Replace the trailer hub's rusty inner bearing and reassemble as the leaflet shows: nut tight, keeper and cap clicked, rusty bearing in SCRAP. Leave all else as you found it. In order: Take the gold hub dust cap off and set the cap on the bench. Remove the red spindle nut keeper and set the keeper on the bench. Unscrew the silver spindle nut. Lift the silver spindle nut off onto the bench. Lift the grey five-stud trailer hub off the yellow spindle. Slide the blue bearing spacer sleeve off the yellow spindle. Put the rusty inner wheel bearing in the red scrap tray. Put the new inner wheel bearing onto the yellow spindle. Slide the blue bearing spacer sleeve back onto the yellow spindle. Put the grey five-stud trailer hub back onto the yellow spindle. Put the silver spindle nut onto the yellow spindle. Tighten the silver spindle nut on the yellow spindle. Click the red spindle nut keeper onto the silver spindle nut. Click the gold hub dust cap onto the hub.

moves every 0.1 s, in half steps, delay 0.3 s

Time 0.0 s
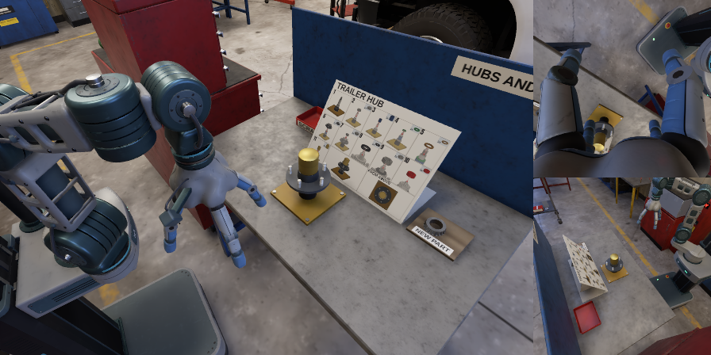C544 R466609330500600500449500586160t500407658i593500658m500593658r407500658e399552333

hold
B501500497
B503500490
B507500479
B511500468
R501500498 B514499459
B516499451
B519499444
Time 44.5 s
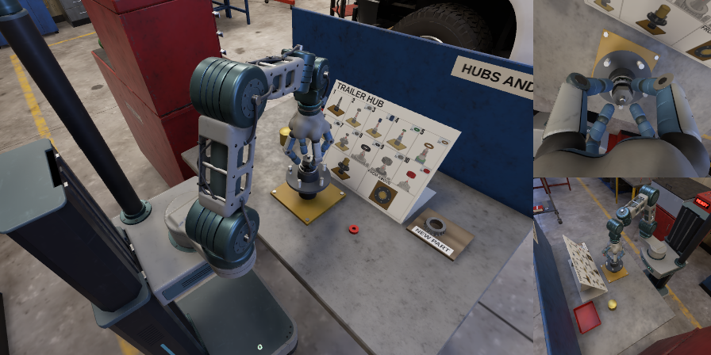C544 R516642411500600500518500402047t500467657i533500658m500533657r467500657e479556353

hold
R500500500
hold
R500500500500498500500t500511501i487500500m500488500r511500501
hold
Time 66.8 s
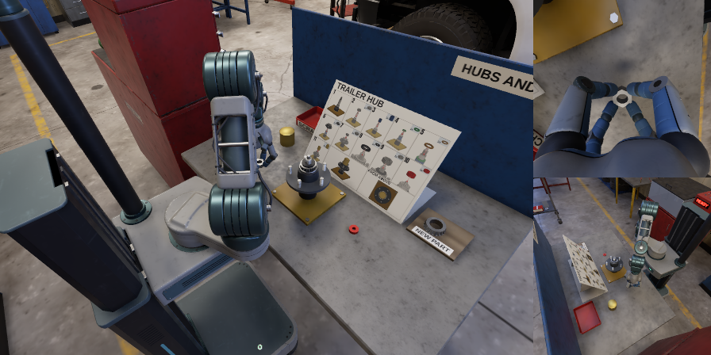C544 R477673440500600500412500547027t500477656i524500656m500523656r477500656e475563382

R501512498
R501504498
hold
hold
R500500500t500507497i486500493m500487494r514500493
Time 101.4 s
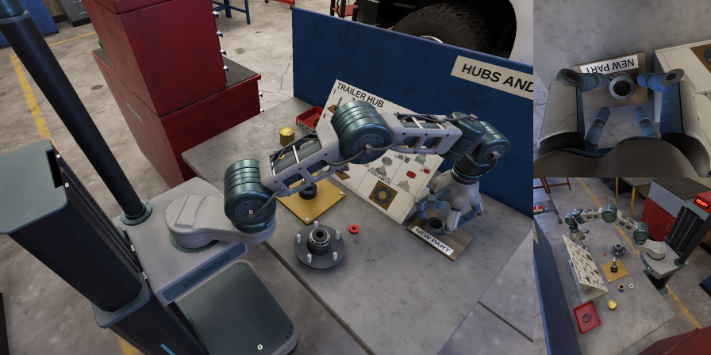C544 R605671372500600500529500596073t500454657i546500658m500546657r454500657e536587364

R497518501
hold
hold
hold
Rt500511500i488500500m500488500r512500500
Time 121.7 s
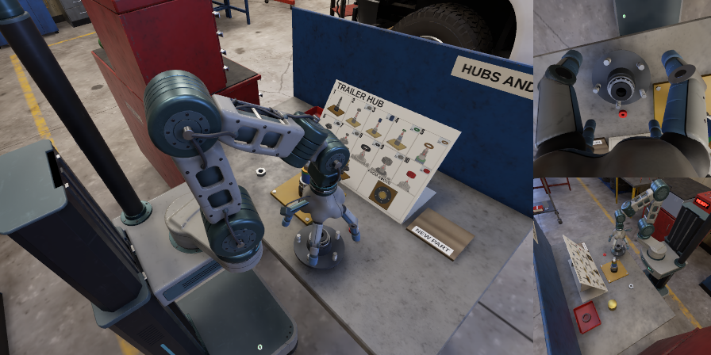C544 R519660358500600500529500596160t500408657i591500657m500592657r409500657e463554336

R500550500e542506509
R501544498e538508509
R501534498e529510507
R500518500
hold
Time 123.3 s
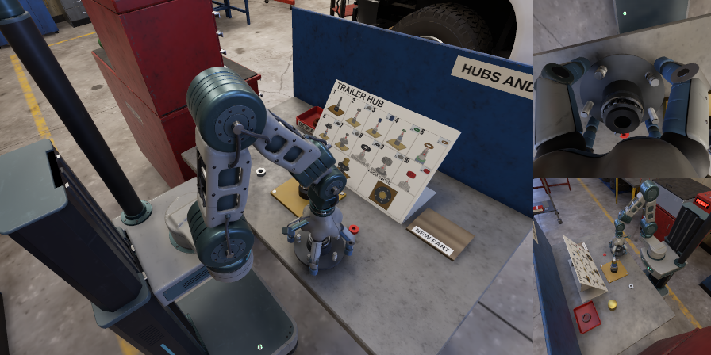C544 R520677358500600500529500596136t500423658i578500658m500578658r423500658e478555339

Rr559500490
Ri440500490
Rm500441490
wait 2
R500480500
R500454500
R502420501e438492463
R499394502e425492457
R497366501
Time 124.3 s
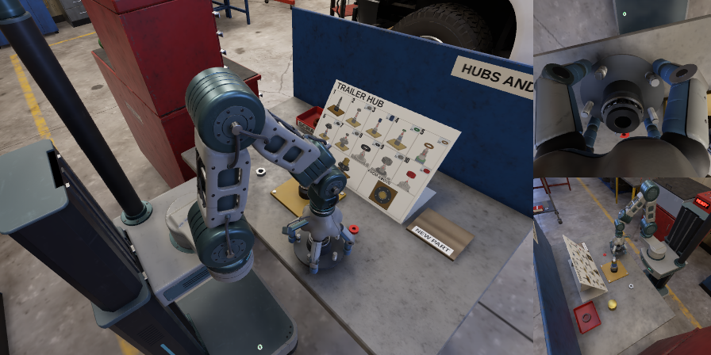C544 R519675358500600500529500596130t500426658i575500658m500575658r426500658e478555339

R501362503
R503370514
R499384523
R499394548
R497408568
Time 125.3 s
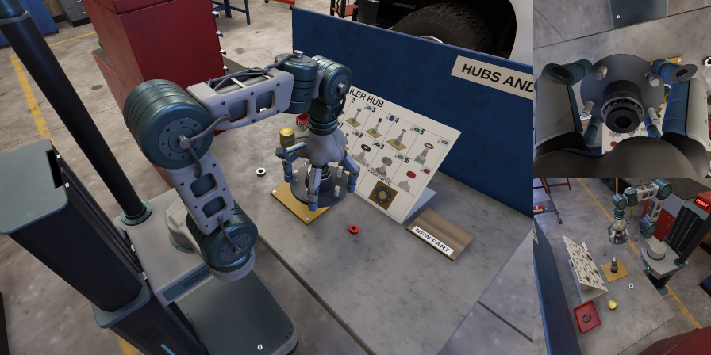C544 R519627374500600500529500596130t500426658i575500658m500575658r426500658e460553330

R494492605
R494490590
R493492570
R496502545
R498512525
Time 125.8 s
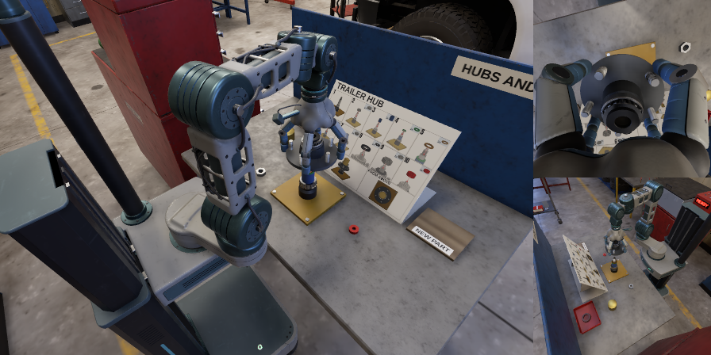C544 R517627402500600499529501596130t500426658i575500658m500575658r426500658e473553343

R499508509
hold
hold
hold
hold
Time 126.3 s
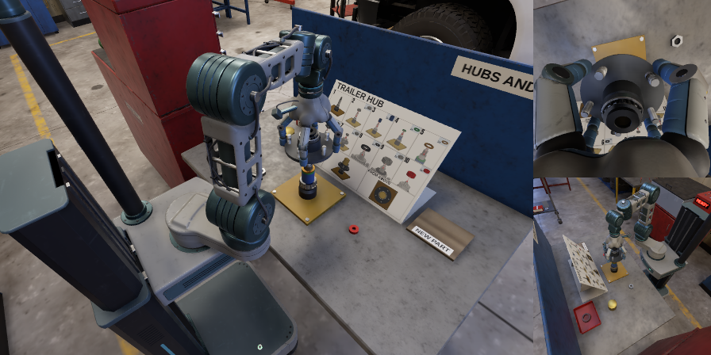C544 R517631411500600500529500596130t500426658i575500658m500575658r426500658e478553351

hold
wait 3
R497504498
R497522498
R497534498
R498536499
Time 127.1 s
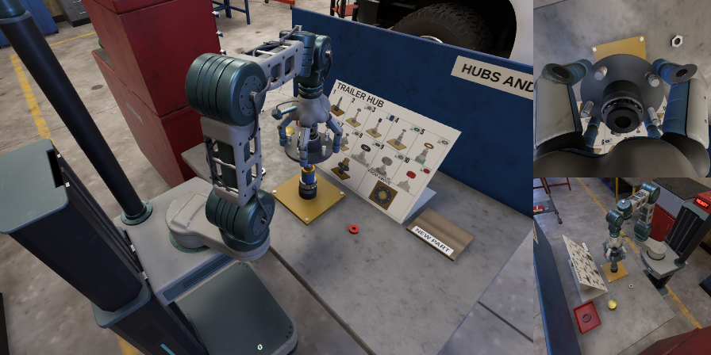C544 R517631411500600500529500596130t500426658i575500658m500575658r426500658e478553351

R498538499
R500538500
R500538500
R498536499
R498534499
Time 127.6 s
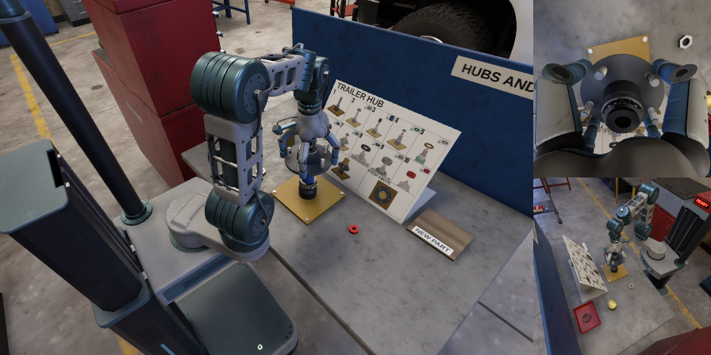C544 R516643411500600500529500596130t500426658i575500658m500575658r426500658e479554353

R498530499e509510511
R498524499e508512510
R498516499
R498512499
R498510499
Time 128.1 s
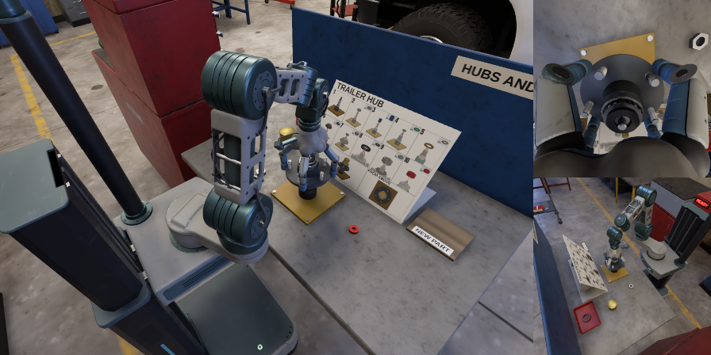C544 R517656411500600500529500596130t500426658i575500658m500575658r426500658e482555357

R498502499
R498494499
hold
hold
R498504499t500520501i469500500m500469500r531500500
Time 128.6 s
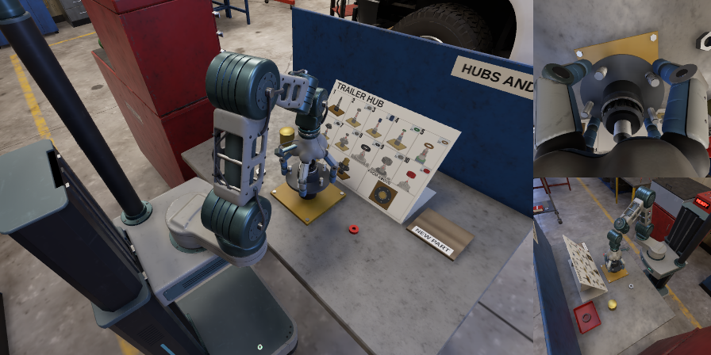C544 R517661411500600500529500596130t500426658i575500658m500575658r426500658e483557359

Rt500499500i501500500m500499500r501500500
Rt500498500i502500500m500502500r498500500
Rt500496500i504500500m500504500r496500500
Rt500489500i510500500m500510500r490500500
Rt500486500i513500500m500514500r485500500
Rt500491500i508500500m500509500r490500500
Rt500498500m500504499r496500499
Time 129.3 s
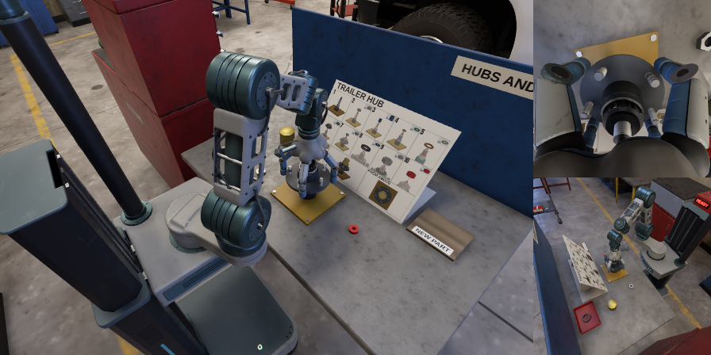C544 R516661411500600500529500596139t500421657i579500658m500579658r422500658e483557360

R500488500
R500472500i500500499
R500450500
R500430500
R500418500
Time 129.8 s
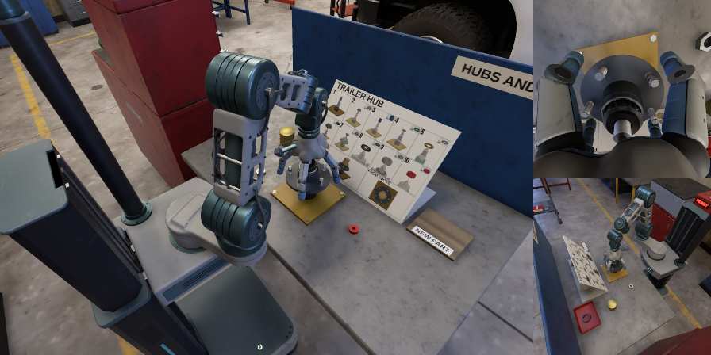C544 R516659411500600500529500596160t500411658i589500658m500590657r411500658e483556359

R500418500
R500428500
R500446500
R500466500
hold
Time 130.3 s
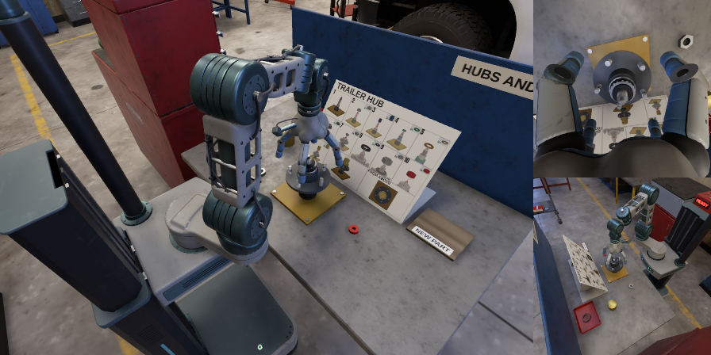C544 R516641411501600501529499596160t500411658i589500657m500590657r411500657e479554353

hold
hold
R500500500
hold
R502500501
hold
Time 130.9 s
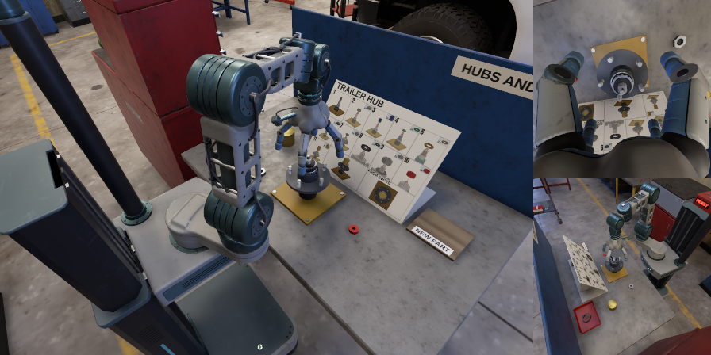C544 R516635411500600500529500596160t500411658i589500657m500590657r411500657e478554351

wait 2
R495486504t500506500i493500500m500494500r506500500
R489474509t500512500i487500500m500488500r512500500
R472478520t500511500i487500500m500488500r512500500
R456490533t500511500i488500500m500488500r511500500
R435498550t500511500i488500500m500488500r511500500
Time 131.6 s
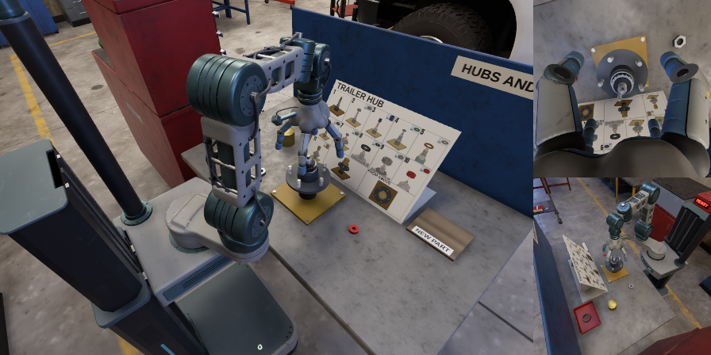C544 R516634411500600500529500596157t500412658i588500657m500588657r412500658e478554351

R420500561t500511500i488500500m500488500r511500500
R411502567t500511500i488500500m500488500r511500500
R411506567t500511500i488500500m500488500r511500500
R415520565t500511500i488500500m500488500r511500500
R420538561t500511500i488500500m500488500r511500500
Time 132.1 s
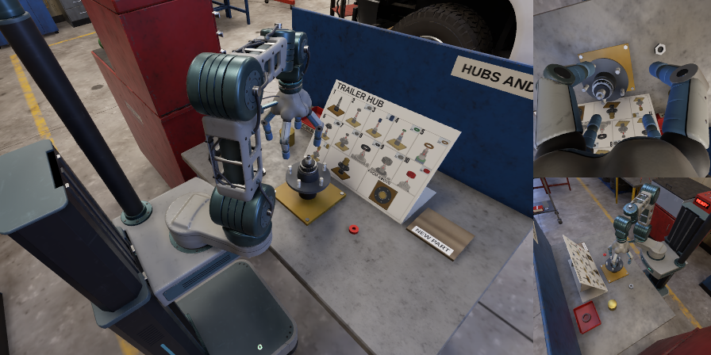C544 R503631421501600500529500596118t500432658i568500657m500569658r430500658e478554354

R432564550t500512500i488500500m500488500r512500500
R447584539t500512500i488500500m500488500r512500500e492514555
R468600522t500513500i488500500m500488500r512500500
R485608512t500512500i488500500m500488500r513500500
R497610505t500506500i495500500m500494500r512500500
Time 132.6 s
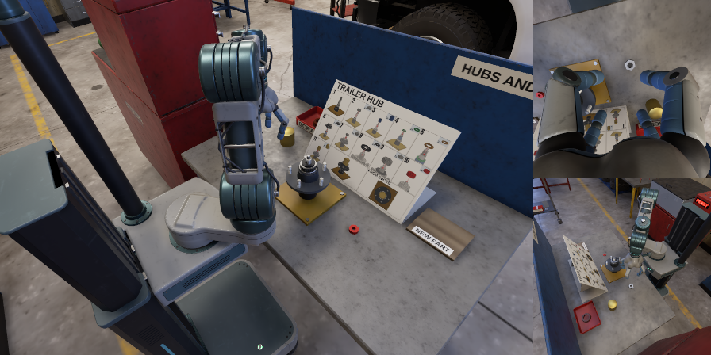C544 R481639437501600500529500596083t500449658i550500658m500552658r446500658e478554368

R500604500t500504500i495500500m500494500r506500500
R502584497t500504499i495500499m500495499r504500499
R504560498t500512496i483500495m500483495r515500495
R503532499t500500499i499500500m500499500r502500500
Rt500496501
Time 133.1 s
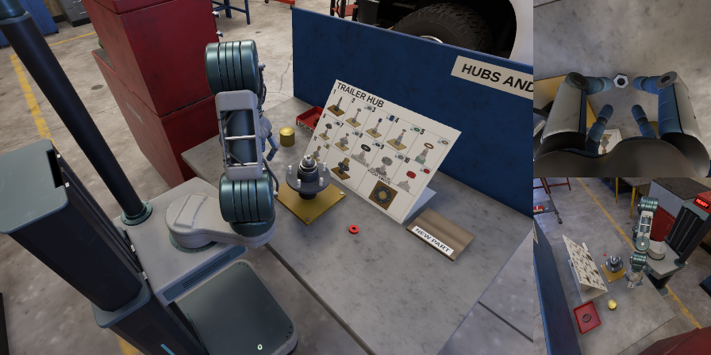C544 R476666441501600499529500596055t500464658i537500658m500538658r463500658e477559382

Rt500494502r494500502
Rm500503501
hold
R498506499
R499520497
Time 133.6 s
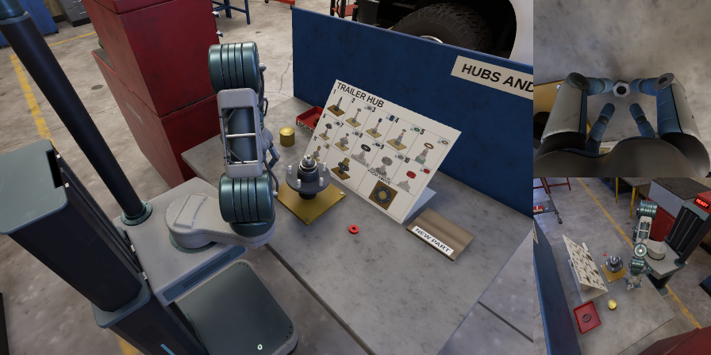C544 R477674441500600500529500596049t500466657i533500657m500533657r467500657e477561386

R498530496
R498532496
R499522497
R500510500
R500502500
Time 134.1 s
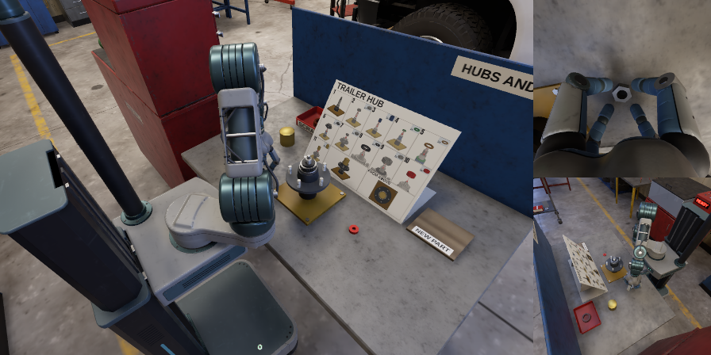C544 R476679440500600500529500596050t500466657i534500657m500534658r466500657e477562388

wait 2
Rt500512500i489500500m500488500r512500500
hold
Rt500512500i488500500m500487500r512500500
Rt500501499i498500499m500497499r503500499
Rt500505496i488500493m500489493r512500493
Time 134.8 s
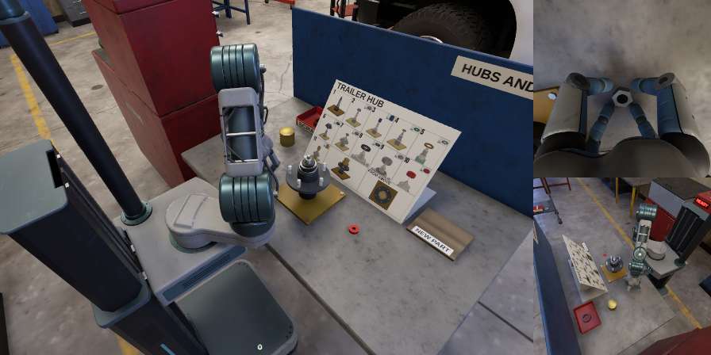C544 R476681440500600500529500596045t500468658i532500657m500532658r468500658e477563390

Rt500512492i477500487m500478487r523500487
Rt500516491i472500484m500473484r528500484
hold
Rt500513493
hold
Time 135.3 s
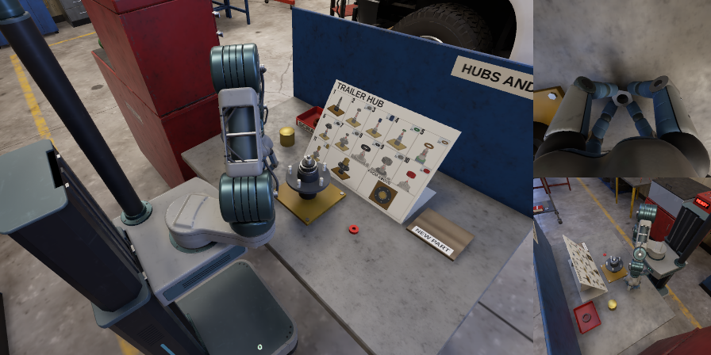C544 R476681440500600500529500596027t500478656i525500657m500524657r475500657e477563390

hold
R500480500500496500500t500513494
R500456500500490500500
R500428500500482500500
R500410500500476500500
R500398500500474500500
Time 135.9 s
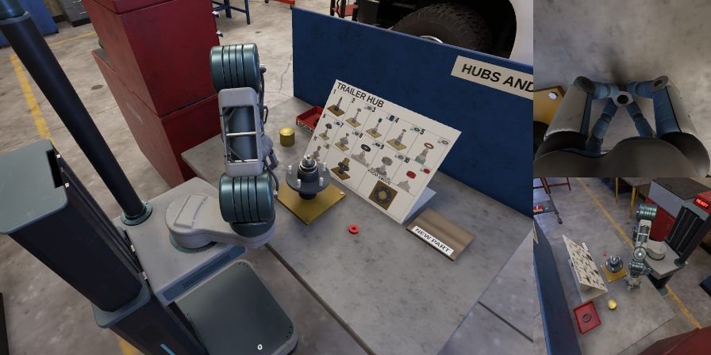C544 R476679440500600500528500596026t500479655i525500656m500524657r476500657e477563389

R501394498500472500500
R507394493497470501500
R515398488497468501500
R532408478498466499500
R546420468500464500500
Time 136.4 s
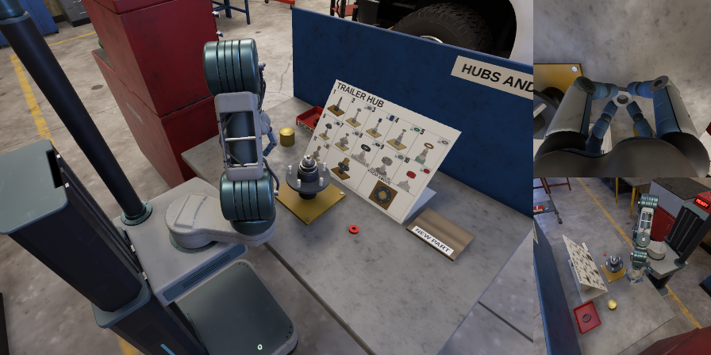C544 R476656440500600501508499600026t500479655i525500656m500524657r476500657e477556376

R564440456500464500500
R575460447498464499500
R582478440498468499500
R586490437498470499500
R588496439498472499500
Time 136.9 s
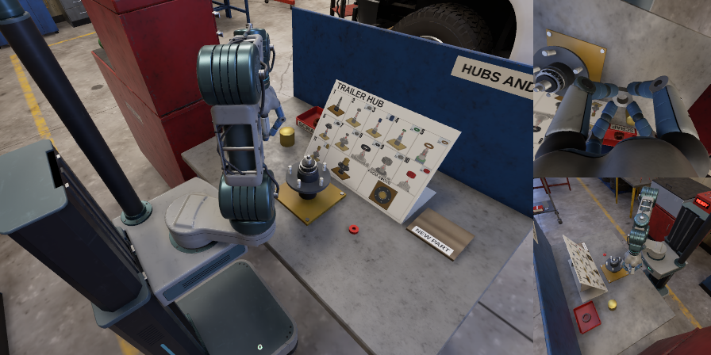C544 R486634433500600501477499597026t500479655i525500656m500524657r476500657e478554362

R584500441498474499500
R571502449500476500500
R556504461501480498500
R536514476499484497500
R519522486498488499500t500512494i473501485m500473484r527501484
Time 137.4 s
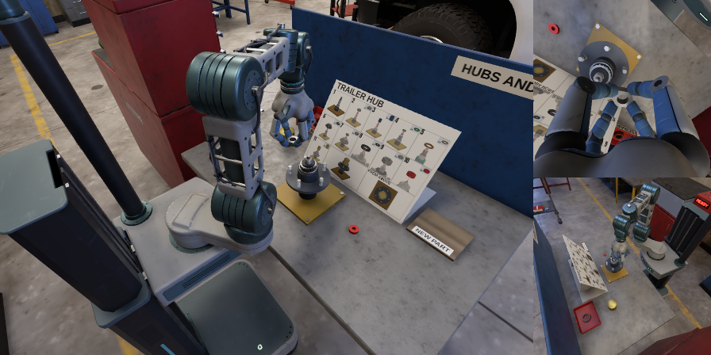C544 R508631417500600500451500587026t500479655i525500656m500524657r476500657e477553353

R509518494
hold
Ri473501485r527501485
hold
Rt500512495i473501485r527501485
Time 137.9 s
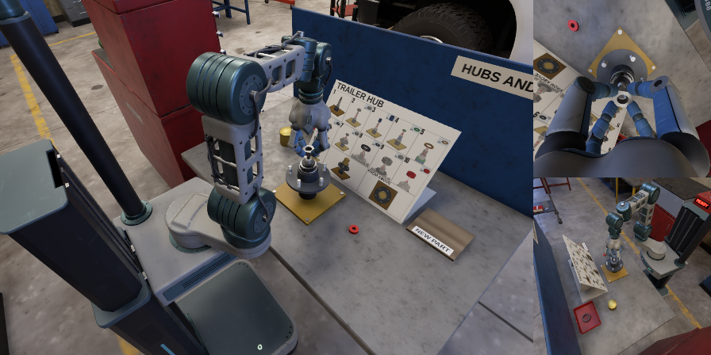C544 R517634411499600500440500580026t500479655i525500656m500524656r476500656e478554352

R500506500i473501485r527501485
R500516500i473501485r527501485
R500522500i473501484r527501484
R500524500501498498500i473501484r527501484
R500524500i473501484r527501484
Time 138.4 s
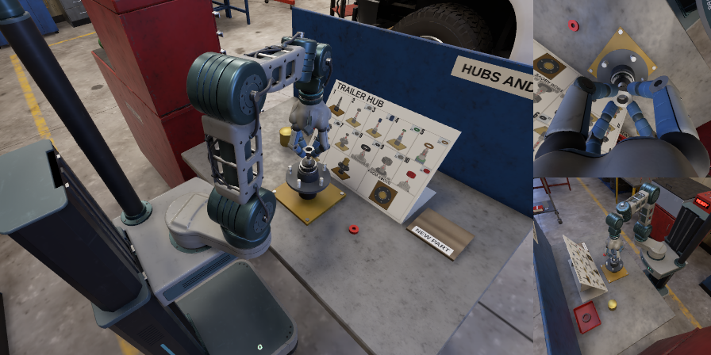C544 R517635411500600500440500580026t500479655i525500656m500524656r476500656e478554352

R500522500500500500500i473501485r527501485
R500516500i473501484r527501484
Ri473501484r527501484
Ri473502484r527502484
Ri473502485r527502485
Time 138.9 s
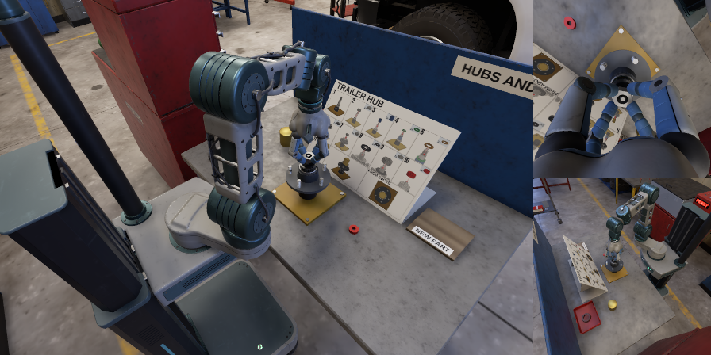C544 R517641411500600500440500580026t500479655i525500656m500524656r476500656e479554353

Ri473502485r527502485
R500500500500508500500i473502485r527502485
R500500500500546500500i473502484r527502484
R500500500500588500500i473502484r527502484
R502500501500608500500i473502485r527502485
R502500501500614500500i473502485r527502485
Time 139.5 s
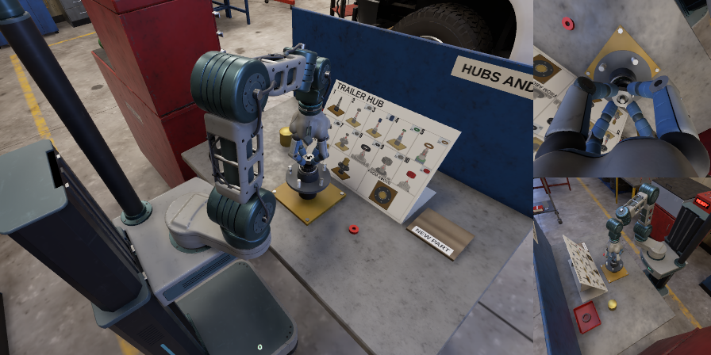C544 R517642411500600500442500581026t500479655i525500656m500523656r476500656e479554353

R502500501500614500500i473502484r527502484
R502500501500614500500i473502484r527502484e504504498
R502500501500614500500i473502485r527502485
R502500501500614500500i473502485r527502485
R502500501500614500500i472502485r527502485
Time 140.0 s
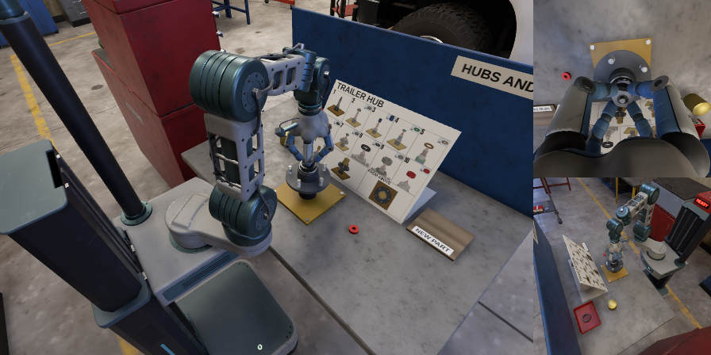C544 R517642411500600500528500596026t500478656i525500656m500523656r476500656e479553354

R502500501501614498500i473502485r527502485
R502500501503614499500i473502485r527502485
R502500501502614501500i473502485r527502485
R502500501500614500500i473502485r527502485
R502500501500616500500i473502485r527502485
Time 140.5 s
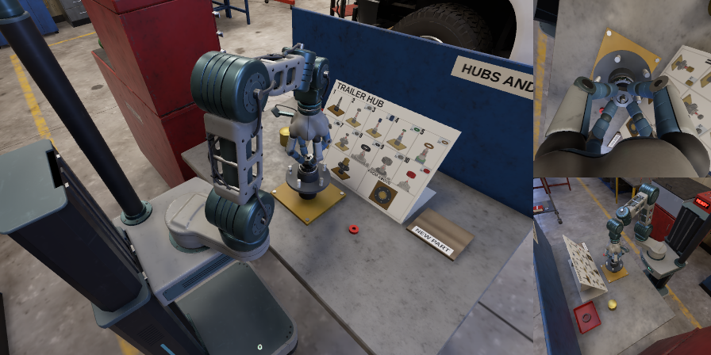C544 R516642411500600500597500525026t500478656i525500656m500523656r476500656e479554354

R503500499500616500500i473502485r527502485
R501500498500614500500i473502485r527502485
R500500500500614500500i473502485r527502485
R500500500500614500500i473502485r527502485
R500500500500614500500i473502485r527502485
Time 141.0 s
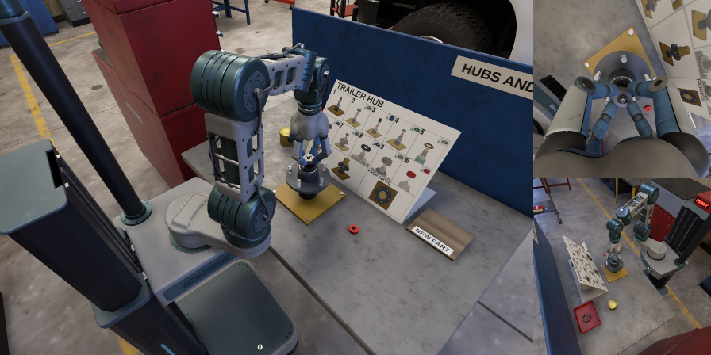C544 R516642411500600500571500429026t500478656i525500656m500523656r476500656e479554354

R498500499500606500500i472502484r527502484e502504494
R498500499500568500500i472502484r527502484
Ri472502484r527502484
R498500499500504500500i472502485r527502485
R498500499i472502485r527502485
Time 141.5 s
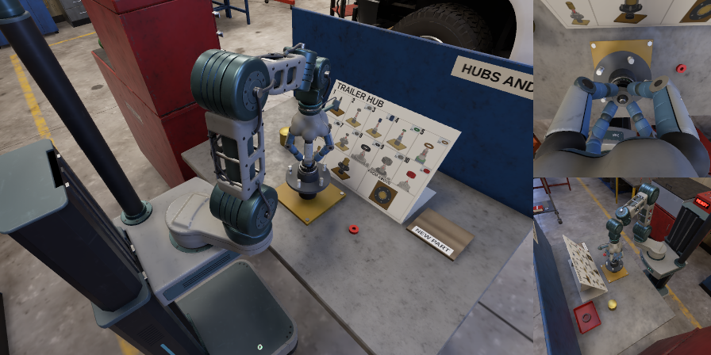C544 R517642411500600500478500403026t500479656i525500656m500524656r476500656e479554354

Ri472502485r527502485
Rt500506497i485501493m500486493r514501493
Rt500499500i500500499m500500501r499500500
R498500499500498500500t500498500i502500500m500502500r498500500
Rt500496500i504500500m500504500r496500500
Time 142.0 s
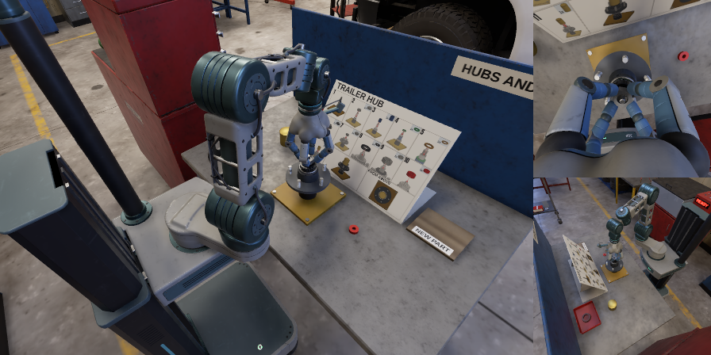C544 R517642411500600500466500406027t500478656i525500656m500524656r475500656e479554353

R498502499500498500500t500492500i506500500m500507499r494500500
Rt500491501i507500500m500507500r494500500
R500500500500474500500i504500501m500505501r496500501
R502498501500432500500
R502500501500402500500
R500500500500390500500m500501500r499500500
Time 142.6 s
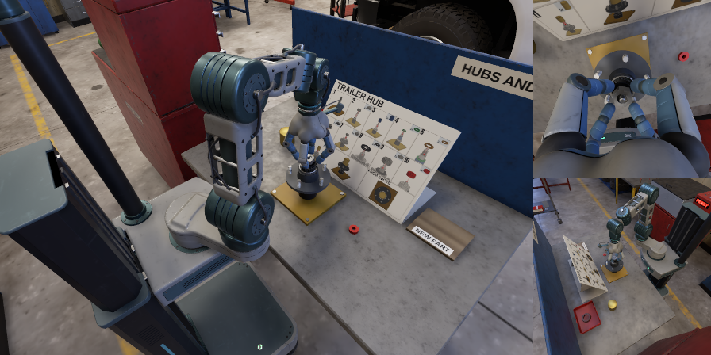C544 R516642411500600500469500405044t500468656i533500657m500531656r468500657e479554353

R500500500500386500500t500500501
R500500500500386500500
R500500500500386500500
R500500500500386500500
R500498500500386500500
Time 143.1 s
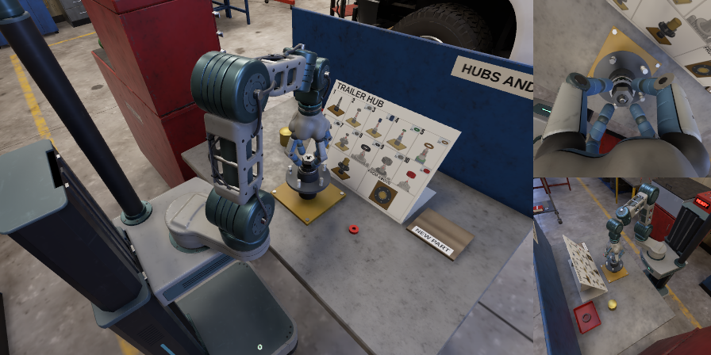C544 R516642411500600500556500417048t500466657i534500658m500533657r467500657e479554353

R500500500500386500500
R500500500501386498500
R500500500501386498500
R500498500498386499500
R500498500498386499500
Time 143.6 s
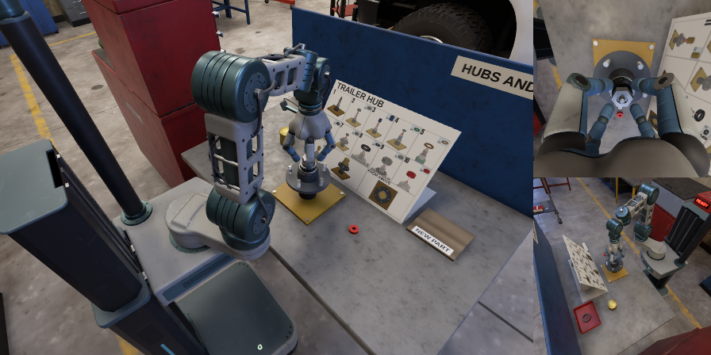C544 R516642411500600500600500506048t500467658i534500658m500533657r466500657e479554354

R499500502500386500500
R500500500500386500500
R500500500500386500500
R500500500500386500500
R500500500500386500500
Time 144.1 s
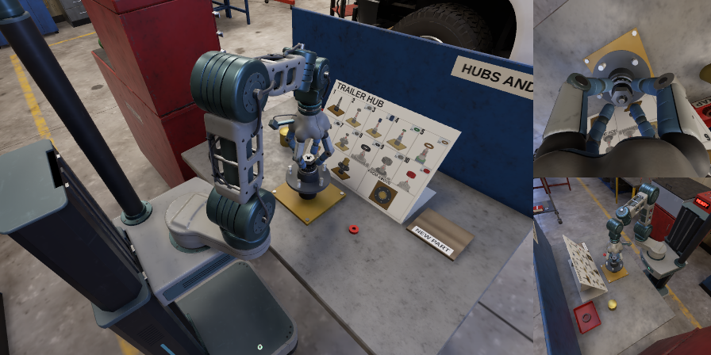C544 R516642411500600500546500589048t500467658i534500658m500533657r466500657e479554353

R500500500498386499500
R499500502499386497500
R499498502501386498500
R500498500500386500500
R501500498500386500500
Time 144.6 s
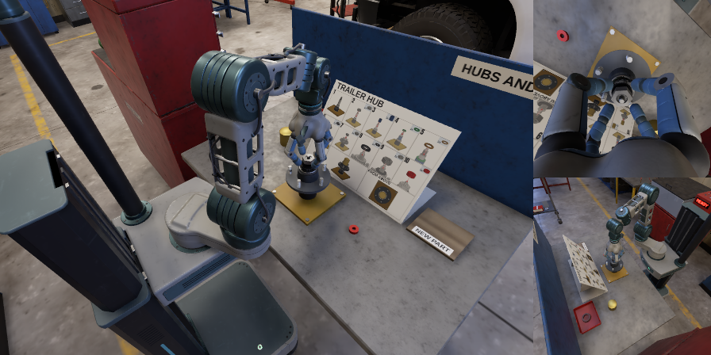C544 R516642411500600500447500585048t500467658i534500658m500533657r466500657e479554354

R500500500500386500500
R500500500500386500500
R500500500498386499500
R500500500501386498500
R500498500501410498500
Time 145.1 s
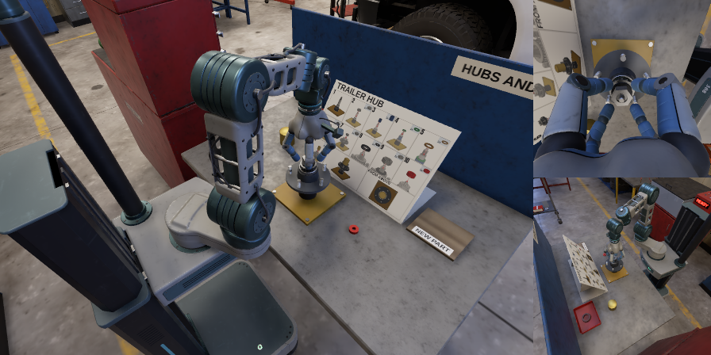C544 R516642411500600500400500498048t500467658i534500658m500533657r466500657e479554354

R501500498500454500500
R500500500
hold
hold
Rt500513500i488500500m500489500r512500500
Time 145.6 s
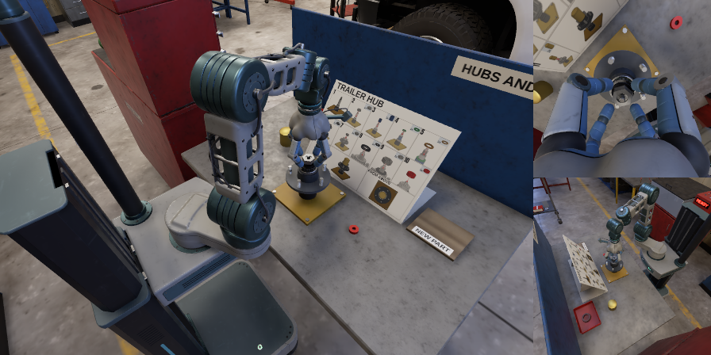C544 R516642411500600500427500432048t500467658i534500658m500533657r466500657e479554354

R500500500500502500500
Rt500513499i487500500m500489500r512500500
R500500500500502500500t500505497i496500498m500496498r504500498
Rt500512493i486500492m500485492r513500493
R498502499500508500500t500519489i475500485m500474485r523500486
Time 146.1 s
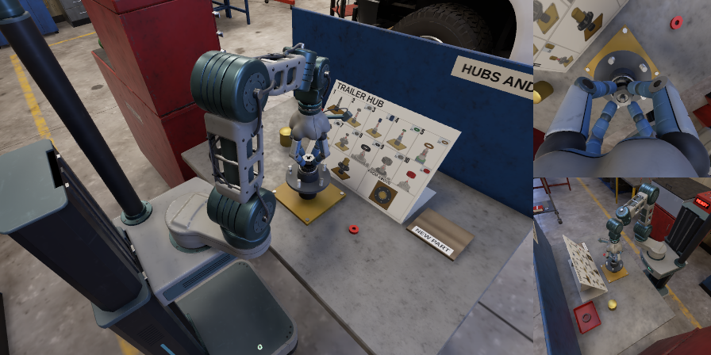C544 R517642411500600500426500433033t500475659i525500658m500527658r476500658e479554354

R498500499500546500500t500521489i473500484m500471484r525500485
R498498499500586500500m500472485
R498498499500608500500t500520490
R498498499500614500500e502506497
R498498499500616500500
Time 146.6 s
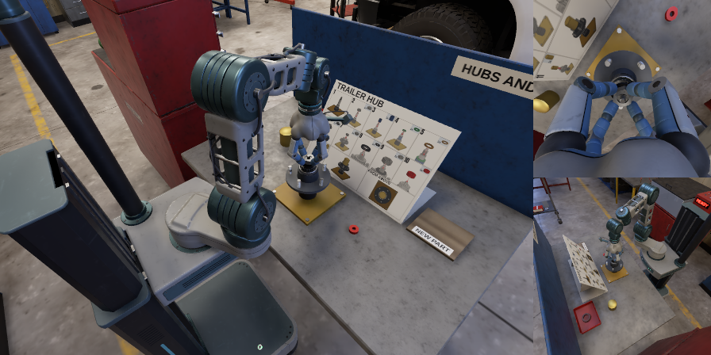C544 R517642411500600500413500451030t500476657i523500657m500525657r478500656e479554354

R498498499500614500500
R497498501499614502500
R497498501502614501500
R497498501500614500500
R497498501500614500500
